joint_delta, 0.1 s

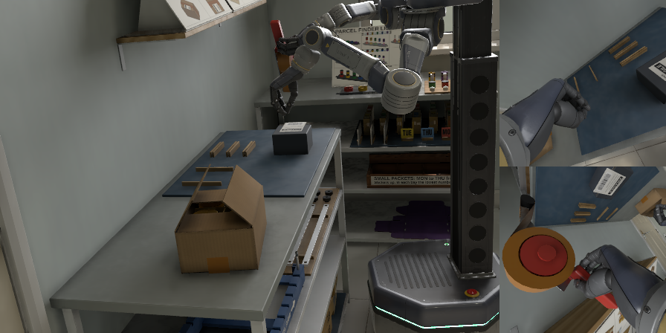R joints 79 90 -87 131 36 -46 -59, 510 -247 333, 95 -31 0, 24 75 -62, 15, tips 17 33 124, 23 64 126, 4 62 125, -13 59 121, -28 57 109. L joints 63 68 -70 109 56 -82 27, 499 249 212, 0 0 -100, -99 15 0, 0, tips 12 -44 122, 22 -49 125, 4 -51 126, -12 -51 122, -28 -52 109. Torso joints 548. Base. Camera 438 2027 668, 10 -94 -33, -99 -7 -11

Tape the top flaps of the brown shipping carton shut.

R498504502501502496500485t493535482i497474489m500488495r501496499l500500500 L502499500501500500499500t500500500i500502500m500502499r500500500l500500500 B500501500
